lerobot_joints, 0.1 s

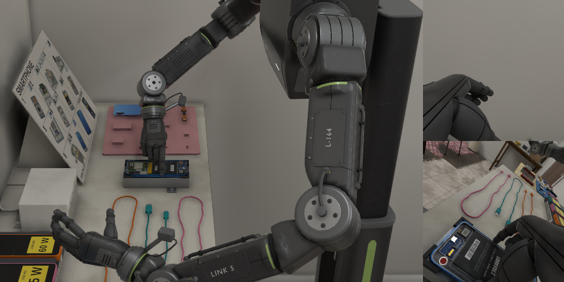R joints 12 57 -48 96 94 -51 -73, 335 -237 49, -10 2 -99, 11 99 1, 39, tips 13 6 102, 13 79 106, 5 37 58, -9 35 52, -18 34 47. L joints 6 48 -31 78 19 47 114, 511 272 249, 30 -94 17, -91 -34 -22, 81, tips 13 10 103, 18 -89 104, 3 -89 105, -11 -90 102, -24 -88 86. Torso joints 879. Base. Camera 450 1328 971, -13 -87 -48, -99 14 3
{"right_j1.pos": 11.6, "right_j2.pos": 57.5, "right_j3.pos": -48.4, "right_j4.pos": 95.7, "right_j5.pos": 93.6, "right_j6.pos": -51.3, "right_j7.pos": -73.5, "right_grip.pos": 48, "right_thumb_x.pos": 13.1, "right_thumb_y.pos": 6.4, "right_thumb_z.pos": 102.5, "right_index_x.pos": 12.9, "right_index_y.pos": 79.2, "right_index_z.pos": 105.7, "right_middle_x.pos": 5.1, "right_middle_y.pos": 36.8, "right_middle_z.pos": 58.2, "right_ring_x.pos": -8.6, "right_ring_y.pos": 34.6, "right_ring_z.pos": 51.6, "right_little_x.pos": -18.3, "right_little_y.pos": 33.6, "right_little_z.pos": 47.1, "left_j1.pos": 5.7, "left_j2.pos": 48.5, "left_j3.pos": -31.1, "left_j4.pos": 78.1, "left_j5.pos": 19.0, "left_j6.pos": 47.0, "left_j7.pos": 114.2, "left_grip.pos": 100, "left_thumb_x.pos": 12.6, "left_thumb_y.pos": 10.3, "left_thumb_z.pos": 103.3, "left_index_x.pos": 17.8, "left_index_y.pos": -89.0, "left_index_z.pos": 104.3, "left_middle_x.pos": 3.3, "left_middle_y.pos": -89.5, "left_middle_z.pos": 105.3, "left_ring_x.pos": -10.6, "left_ring_y.pos": -90.1, "left_ring_z.pos": 102.1, "left_little_x.pos": -23.6, "left_little_y.pos": -87.9, "left_little_z.pos": 85.7, "t1.pos": 879.3, "forward.pos": 0.0, "left.pos": 0.0, "turn_left.pos": 0.0}

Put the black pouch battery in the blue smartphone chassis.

{"right_j1.pos": 11.4, "right_j2.pos": 57.5, "right_j3.pos": -48.3, "right_j4.pos": 95.3, "right_j5.pos": 93.9, "right_j6.pos": -51.3, "right_j7.pos": -74.1, "right_grip.pos": 61, "right_thumb_x.pos": 12.9, "right_thumb_y.pos": -4.3, "right_thumb_z.pos": 101.0, "right_index_x.pos": 12.2, "right_index_y.pos": 78.9, "right_index_z.pos": 106.5, "right_middle_x.pos": 5.2, "right_middle_y.pos": 36.8, "right_middle_z.pos": 58.0, "right_ring_x.pos": -8.8, "right_ring_y.pos": 34.4, "right_ring_z.pos": 50.9, "right_little_x.pos": -18.0, "right_little_y.pos": 33.6, "right_little_z.pos": 47.2, "left_j1.pos": 5.7, "left_j2.pos": 48.5, "left_j3.pos": -31.1, "left_j4.pos": 78.2, "left_j5.pos": 19.0, "left_j6.pos": 46.9, "left_j7.pos": 114.1, "left_grip.pos": 100, "left_thumb_x.pos": 12.6, "left_thumb_y.pos": 10.3, "left_thumb_z.pos": 103.3, "left_index_x.pos": 17.8, "left_index_y.pos": -89.0, "left_index_z.pos": 104.3, "left_middle_x.pos": 3.3, "left_middle_y.pos": -89.5, "left_middle_z.pos": 105.3, "left_ring_x.pos": -10.6, "left_ring_y.pos": -90.1, "left_ring_z.pos": 102.1, "left_little_x.pos": -23.6, "left_little_y.pos": -87.9, "left_little_z.pos": 85.8, "t1.pos": 879.1, "forward.pos": -0.1, "left.pos": -0.1, "turn_left.pos": 0.0}
